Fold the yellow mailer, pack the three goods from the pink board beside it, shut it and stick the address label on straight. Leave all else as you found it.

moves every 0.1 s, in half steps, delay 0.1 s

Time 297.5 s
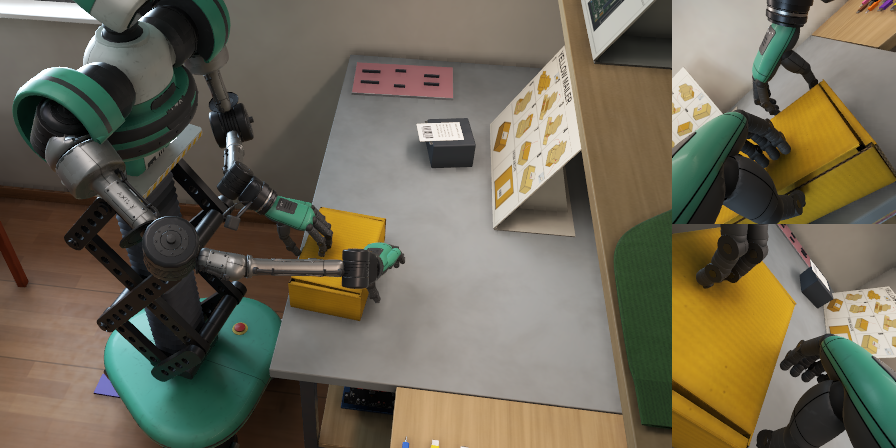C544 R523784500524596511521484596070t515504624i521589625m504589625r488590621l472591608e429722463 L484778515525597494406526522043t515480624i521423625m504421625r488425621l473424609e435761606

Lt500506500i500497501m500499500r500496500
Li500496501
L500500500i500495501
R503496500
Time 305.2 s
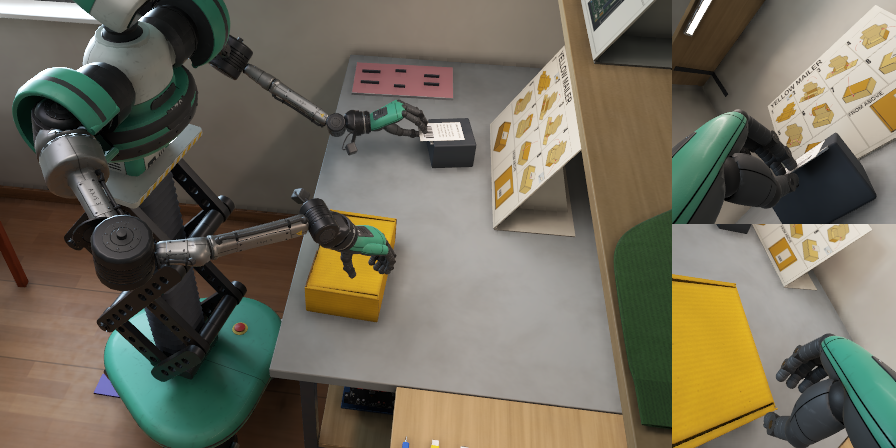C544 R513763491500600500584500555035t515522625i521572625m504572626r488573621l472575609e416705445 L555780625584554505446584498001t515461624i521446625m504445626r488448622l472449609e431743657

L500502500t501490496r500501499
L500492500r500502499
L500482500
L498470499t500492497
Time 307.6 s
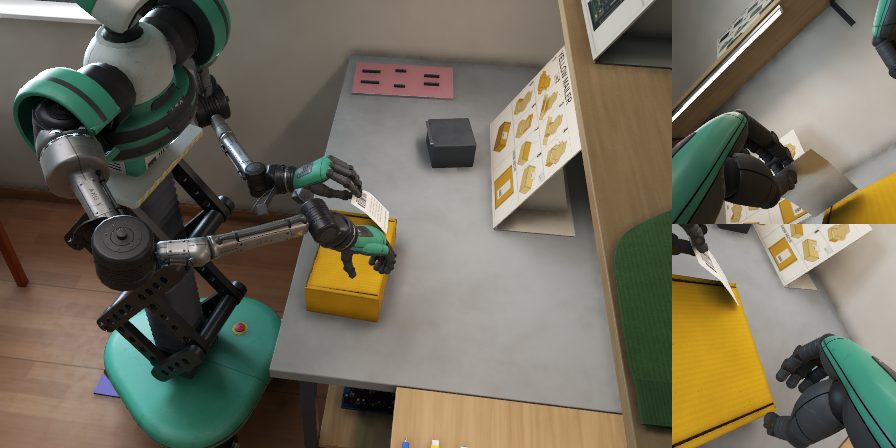C544 R513763491500600500584500555035t515522625i521572625m504572626r488573621l472575609e416705444 L508760538587548488452588507000t515458623i520446625m505447626r487450621l472449609e418760627

L438498376500510497500e551508433
L460500422e538502456
L484500469
L498500499499502502500
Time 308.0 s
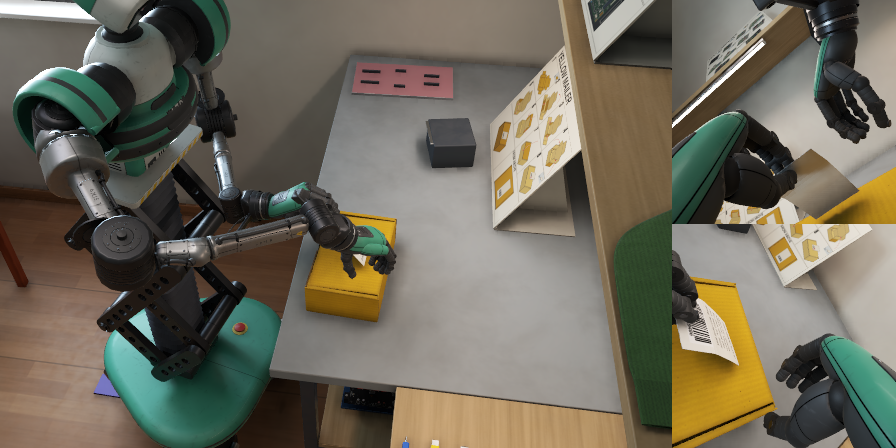C544 R513763491500600500584500554035t515522625i521572625m504572626r488573621l472575609e416705444 L497760517587547483454588510000t515458623i520446625m505447626r487450621l472449609e424762613

hold
hold
L523502488506502499500
L540504476510502498500
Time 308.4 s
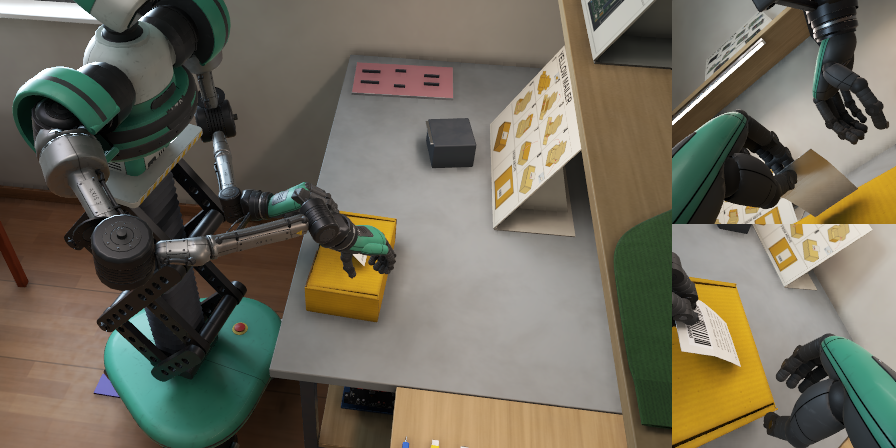C544 R513763491500600500584500555035t515522625i521572625m504572626r488573621l472575609e416705445 L497759517586547482454588510000t515458623i520446625m505447626r487450621l472449609e424762613

L538506474510502498500
L520510485506502499500t502494499m500504498
L495520496503502500500
L479530504
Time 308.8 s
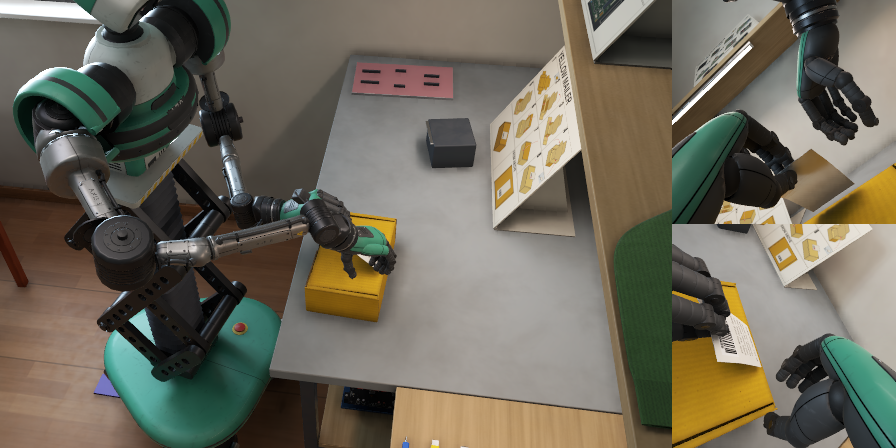C544 R513763491500600500584500555035t515522625i521572625m504572626r488573621l472575609e416705444 L504761513587547484455588515000t516458623i520446625m505447626r487450621l472449609e428762609

L472538506
L476538504
L482540503
L485538503
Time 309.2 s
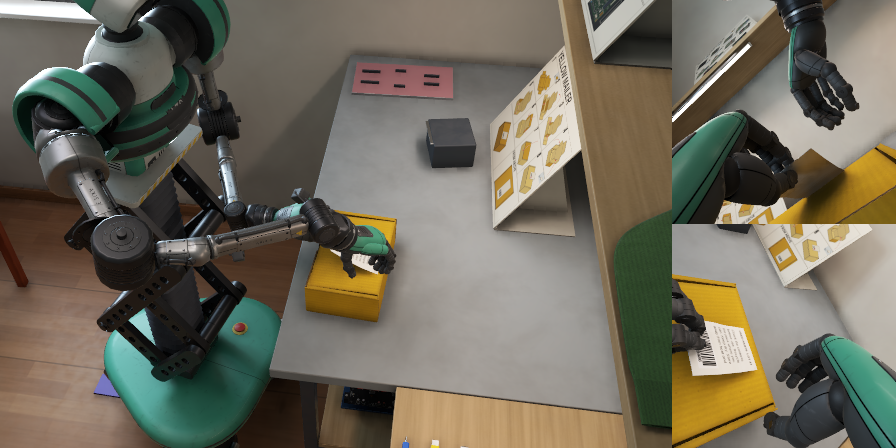C544 R513763491500600500584500555035t515522625i521572625m504572626r488573621l472575609e416705444 L499769514587547484456588516000t516458624i520446625m504447626r487450621l472449609e427762610

L490524502
hold
hold
L500500500
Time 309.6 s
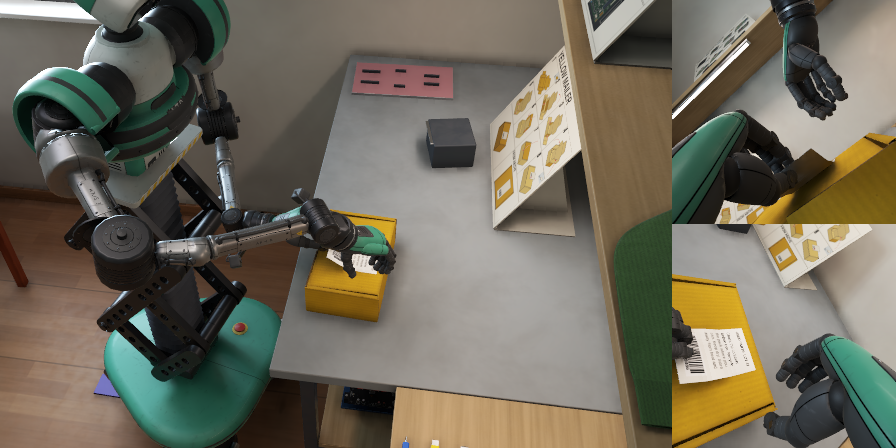C544 R513763491500600500584500555035t515522625i521572625m504572626r488573621l472575609e416705444 L497773514587547484456588516000t516458624i520446625m504447626r487450621l472449609e426762610

hold
R503508525500484500500
R509526572501454498500
R514538601503434497500
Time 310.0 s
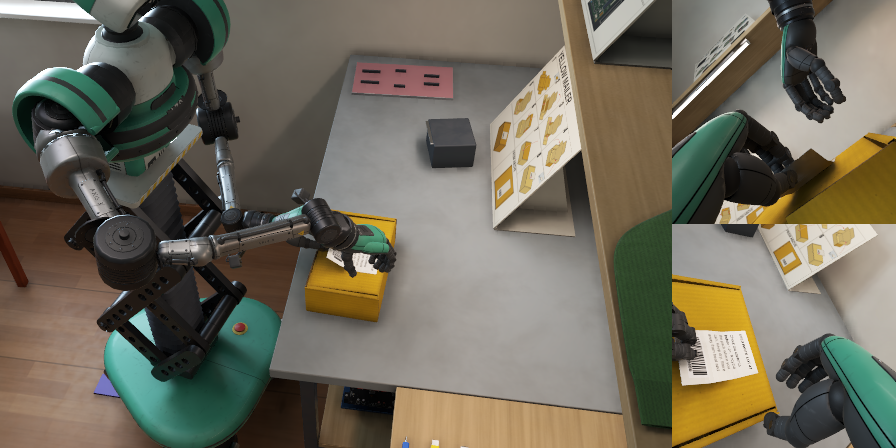C544 R514764494500600500580500561035t515522625i521572625m504572626r488573621l472575609e417705445 L497773514587547484456588516000t516458624i520446625m504447626r487450621l472449609e426762610

R515540599503436497500
R510534570501454498500e547520550
R504530537501476498500
R500526510501492498500
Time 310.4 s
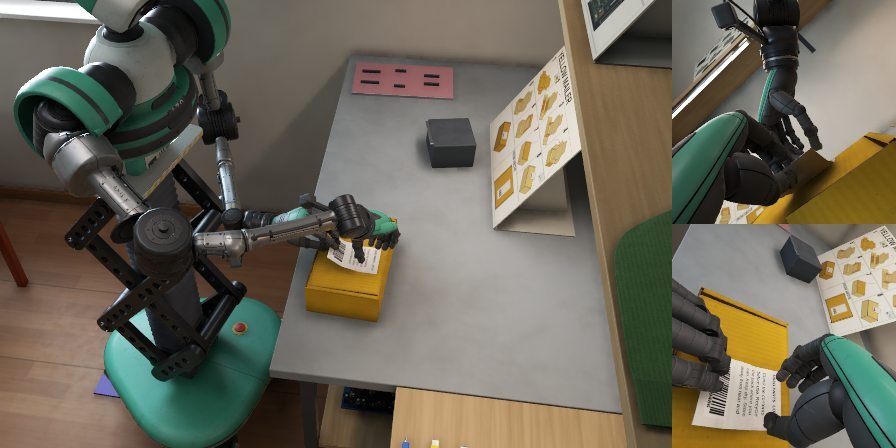C544 R516772511501600502551498586035t515522625i521572625m504572626r488573621l472575609e428712456 L497773514587547484455588516000t516458624i520446625m504447625r487450621l472449609e426762610

R499526502
R498524499500500500500
R500520500
R500514500 Lt501493498i500507498m500504498l500501500
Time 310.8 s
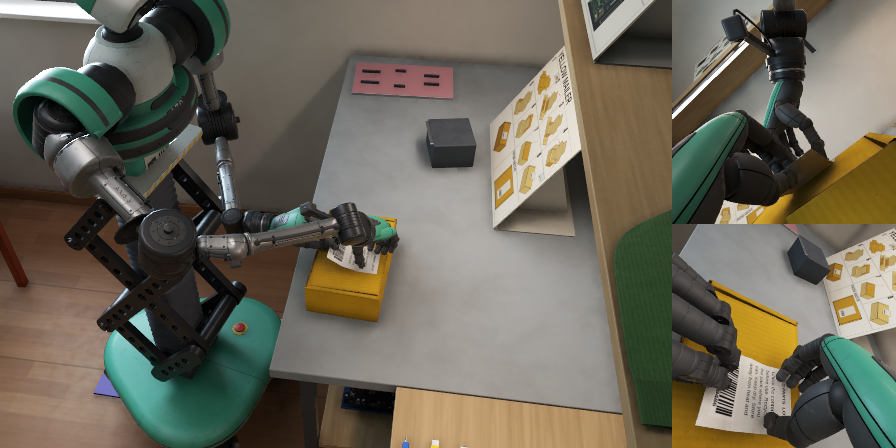C544 R516777512501600502549497587035t515522625i521572625m504572626r488573621l472575609e429714458 L497773514587547484455588516000t516458624i520446625m504447625r487450621l472449609e426762610

hold
hold
hold
R500508500499500502500 Lt500494498i500505498l500501500
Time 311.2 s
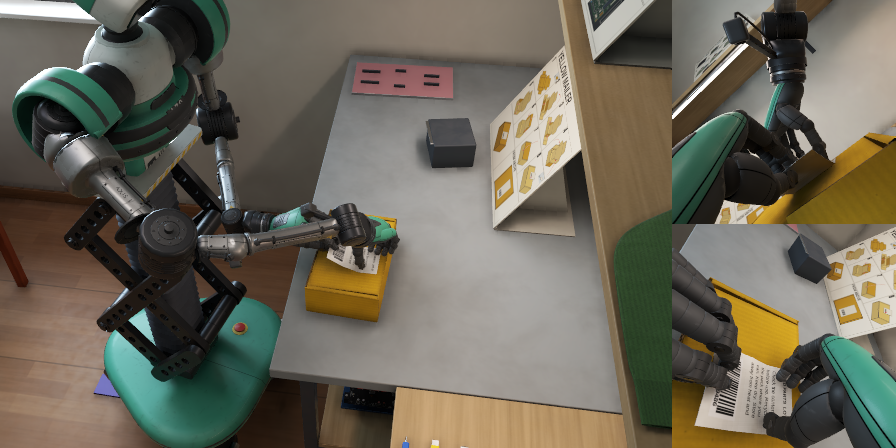C544 R516777512502600502549497587036t515521625i521572625m504572626r488573621l472575609e429714459 L497773514587547484456588516000t516459624i521447625m504448625r487450621l472450609e426762610

R500510500496500502500 Lt500498499i500502499m500501499l500501500
R500510500495500503500 L502496501t500501500i500499500m500499500r500499500l500499500
R500510500495500503500 L502494501t500501500i500498500m500498500r500498500l500498500
Rt499500499 L503492500t500502500i500498500m500498500r500497500l500496500
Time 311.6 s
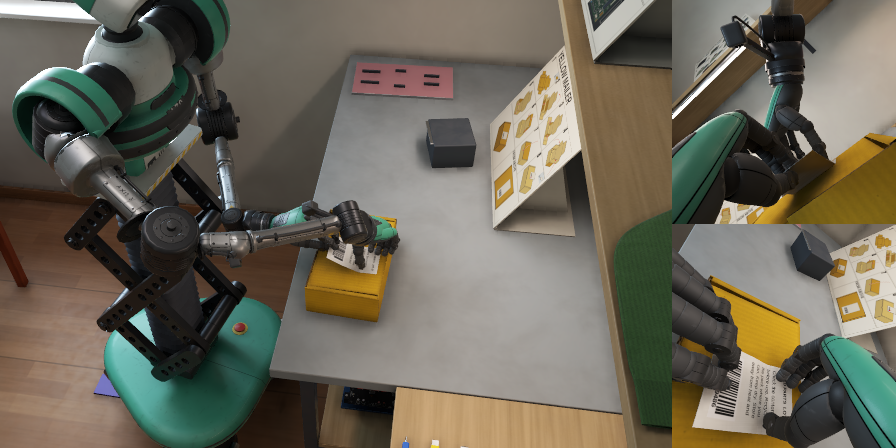C544 R516778512500600499549501587036t515521625i521572625m504572625r488573621l472575609e430714460 L497772514587547484456588516000t516460624i521446625m504447625r487450621l472450609e426762610

L501490498t500503500i500497500m500497500r500497500l500496500
R497508497499500502500 L501490498t500506500i500494500m500494500r500493500l499493500
Ri500502501m500502501 L501492498t500512499i500490500m500489500r500492500l500484500
Rt500500501 Lt499513499i500491500m500490500r500488501l500487500
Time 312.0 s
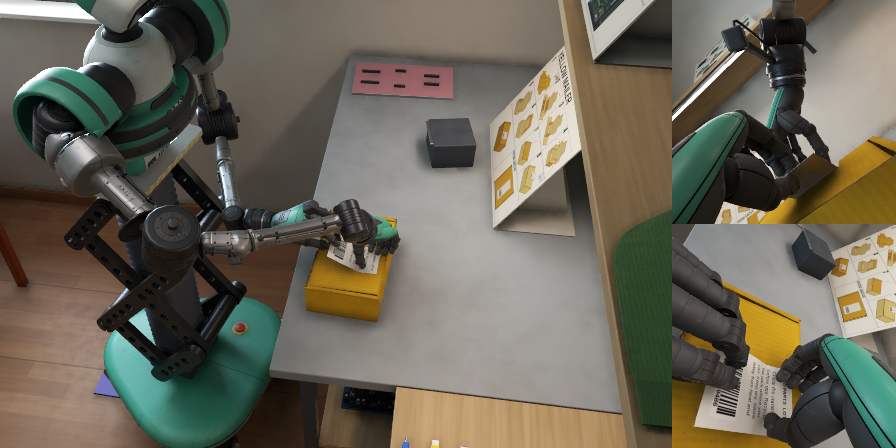C544 R516778512500600499549501587035t515521624i521571625m504571625r488573621l472575609e431714460 L497771514587547484455588516009t516465625i521441625m504442625r487444621l471444609e426762610

L500496500t499511499r500491501l501492500
Ll501497500
Rm500502501
Lt499500500
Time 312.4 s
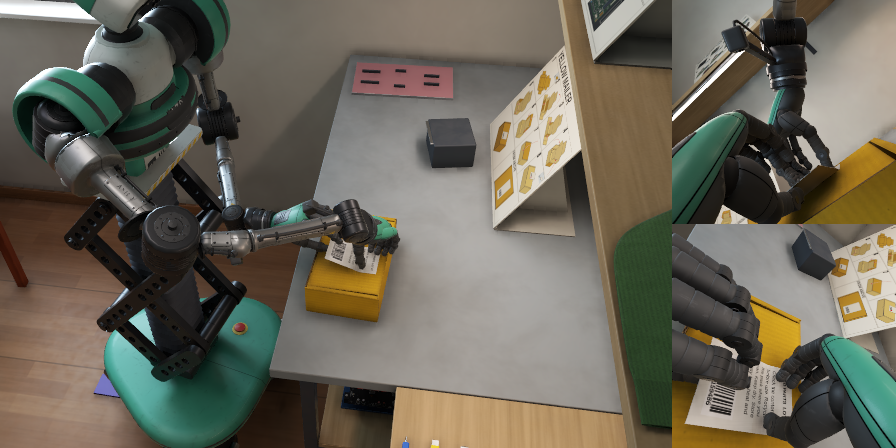C544 R516778512500600499549501587035t515521625i521572626m504572625r488573621l472575609e431714460 L498770514587547484456588516029t515478624i521434625m504434625r487434622l472432609e426762610

Ri501502500 Lt499498500
Lt499497500
Rt500500499m500503501 L497500500t500496500
Ri500502500 L493500502t500496500
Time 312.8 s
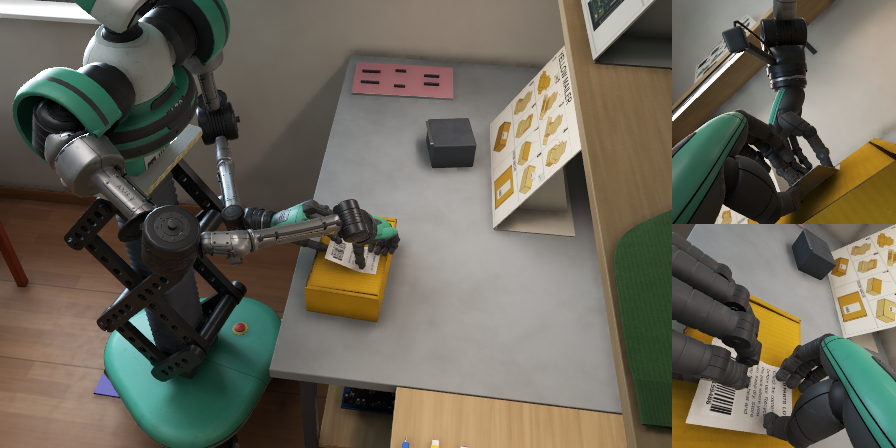C544 R516778512500600499549501587036t515521625i521572625m504572625r488573621l472575609e431714460 L498770514587547484456588516028t515476624i521434625m504434625r487433622l473432609e426762610

L490498502
Rm499503501 L489498501t500497500
R500500500500500500500t500500501 L500500500
Rm499503502 Lt500499500
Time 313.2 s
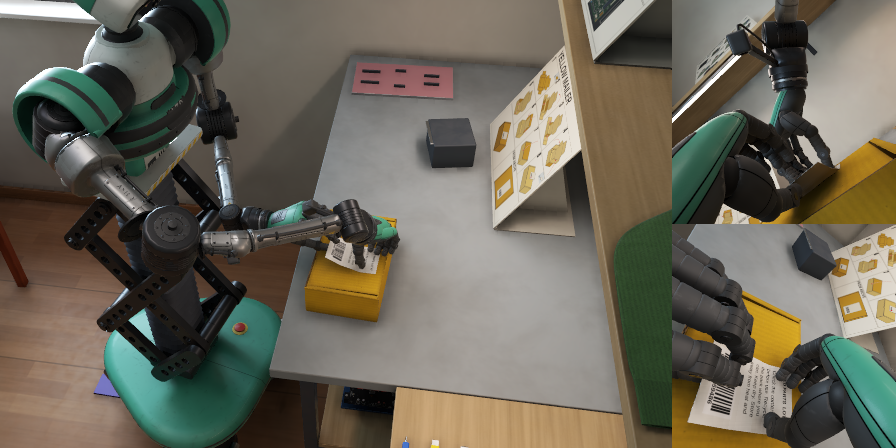C544 R516778512500600499549501587036t515521624i521573625m504572625r488573621l472575609e431714460 L496770515587547484456588516024t515473624i521434625m504434625r487433622l473432609e426762611

L508500499
Ri500499500m500502501
hold
hold
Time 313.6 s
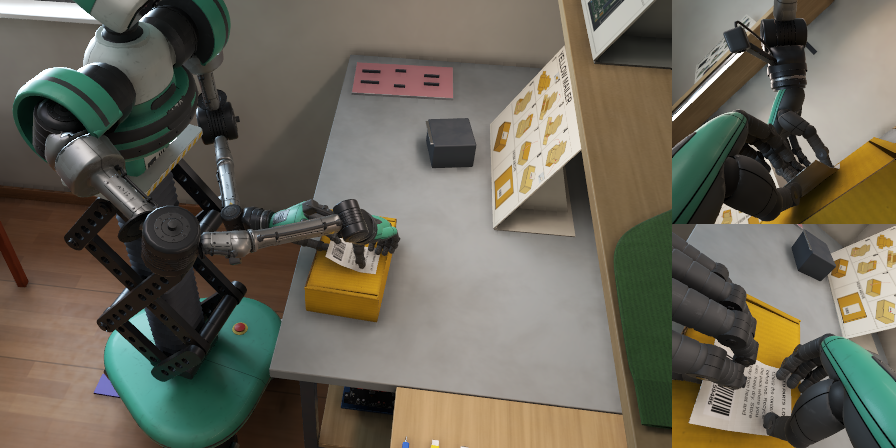C544 R516777512500600499549501587037t515521625i521573625m504573626r488573621l472575609e431714460 L497770515587547484456588516024t515472624i521434625m504434625r487433622l473432609e426762611

Ri500499500
L501500498500500503500
R500508497 L504498498503500512500
R498514496500502503500m500502500 L506498499505500522500
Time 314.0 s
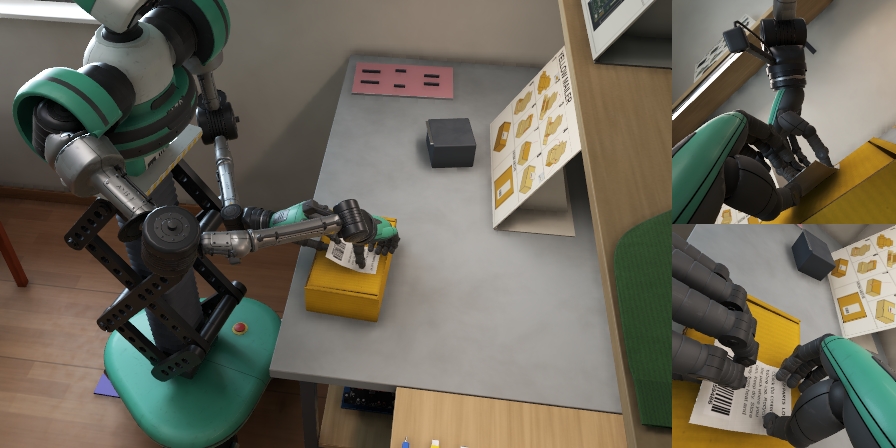C544 R516777512500600499549501587036t515521625i521572625m504573626r488573621l472575609e431714460 L497770514586548484454588516024t515472624i521434625m504434625r487433622l473432609e426762611

L508498499506500528500
Rm500501501 L508500499505500529500e495500493
Rt501499500 L510498498505500529500e514500496
L511498499505498529500e525500494
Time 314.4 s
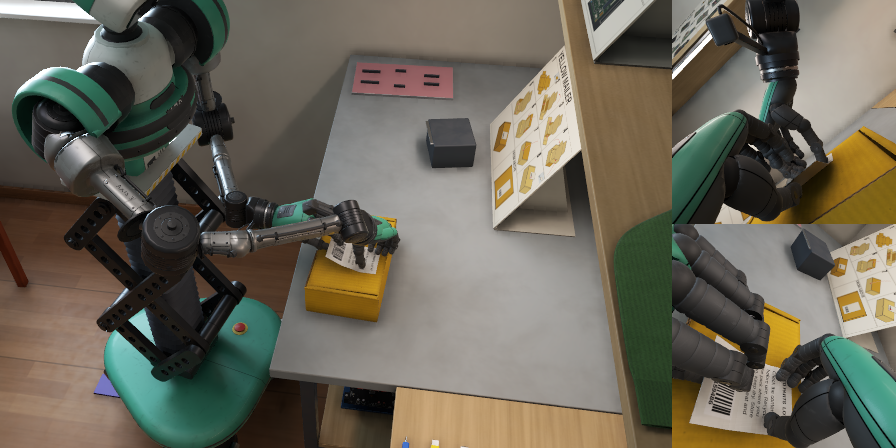C544 R516778512500600499549501587036t515522625i521572625m504573625r488573621l472575609e431714460 L498771514575564486439577519024t515472624i521434625m504434625r487433622l473432609e423762609

L511500499505498529500e530498491
L511500499506500528500e533496491
L511500499507500529500e536494490
L510500498506500528500e537494489
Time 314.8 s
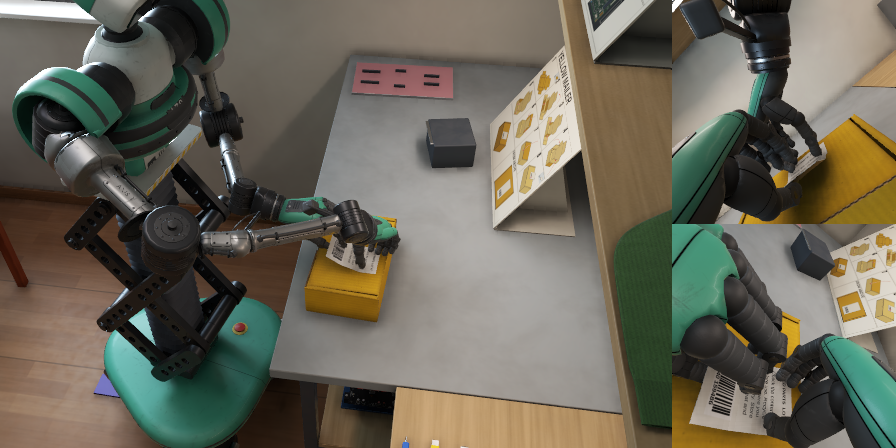C544 R516778512500600500549501587036t515521624i521572625m504573625r488573621l472575609e431714460 L499771514561578489425562522024t515472624i521434625m504434625r487433622l473432609e429762608

L507500498503500518500e525496492
R498512496499500502500m500500501 L504500498501500508500
L501500498
hold
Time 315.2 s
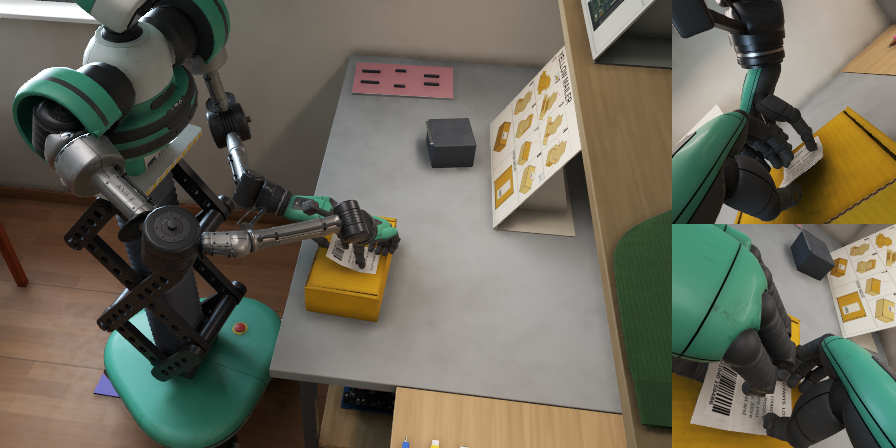C544 R516778512500600499549501587036t515521624i521572625m504573625r488573621l472575609e431714460 L500772514552585491418553524024t515472624i521434625m504434625r487433622l473432609e434761606

hold
Rt501500499
hold
Rm500500502
L501500498
Rt499500501
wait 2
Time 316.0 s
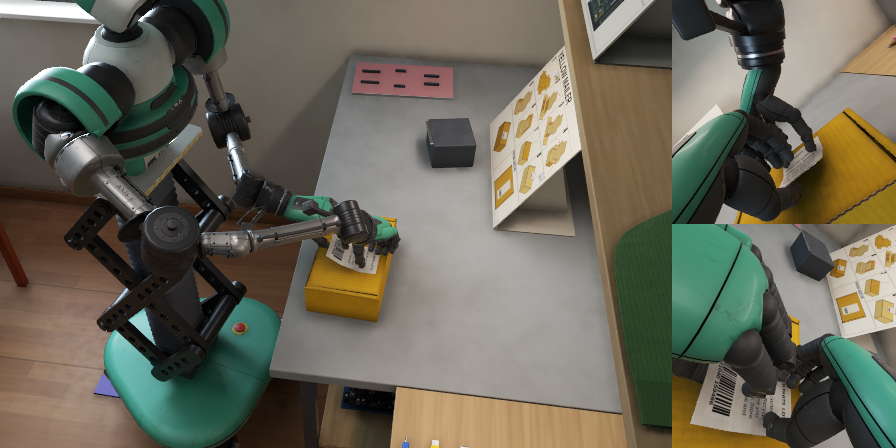C544 R517778513500600500549500587036t515521624i521572625m504572625r488573621l472575609e431714460 L500771514552585491418553523024t515472624i521434625m504434625r487433622l473432609e434761606

L500500500
Rm500501501 L497502500
L494502501
L493502499
Rm500501501 L494502501
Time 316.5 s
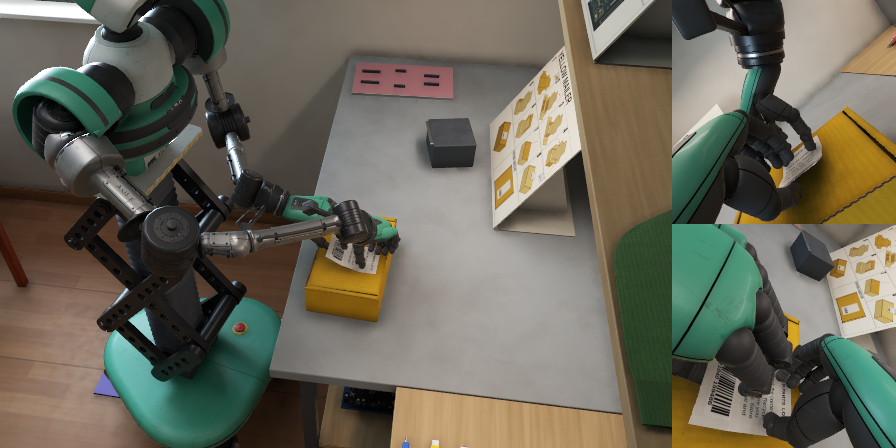C544 R517778512500600500549500587036t515521624i521572625m504572625r488573621l472575609e431714460 L499772514552585491418553523024t515472624i521434625m504434625r487433622l473432609e433761606

L494502501
L493502502
Rm500501501 L492500501
L493502499
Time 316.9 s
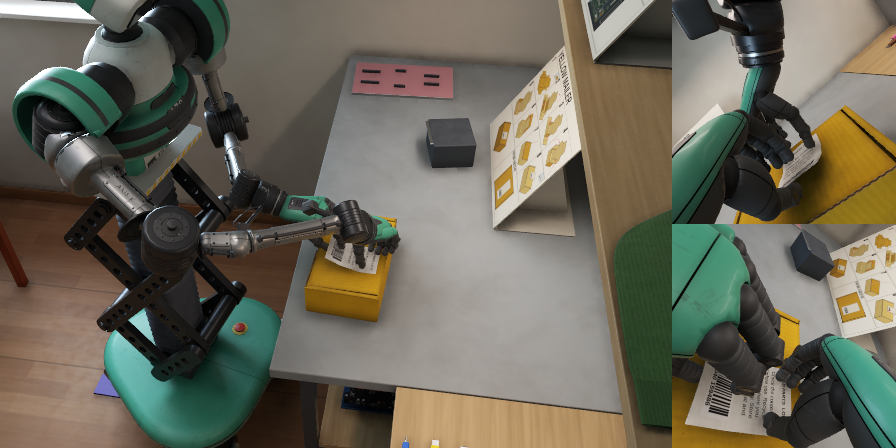C544 R517778512500600500549500587036t515522624i521572625m504572625r488573621l472575609e431714460 L497772514552585491418553523024t515472624i521434625m504434625r487433622l473432609e432762607

L494502501
L496502499
hold
hold
